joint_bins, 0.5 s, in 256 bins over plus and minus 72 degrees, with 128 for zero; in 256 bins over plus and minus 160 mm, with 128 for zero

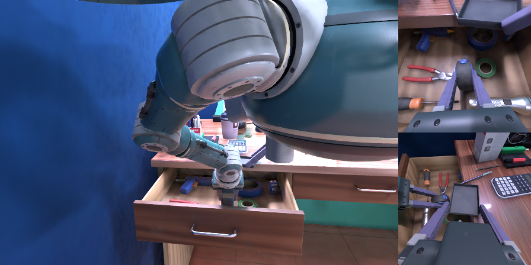R joints 4 69 -32 118 47 -34 14, 371 -220 153, 61 36 -70, 50 -86 0, 74. L joints 63 0 -117 76 19 -42 -99, 365 -108 58, 50 -42 -76, -64 -76 1, 32. Torso joints 469. Camera -183 372 451, 80 -55 -25, -58 -82 -3

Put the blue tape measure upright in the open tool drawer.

128 128 128 128 128 128 128 219 124 126 127 121 125 132 129 0 128
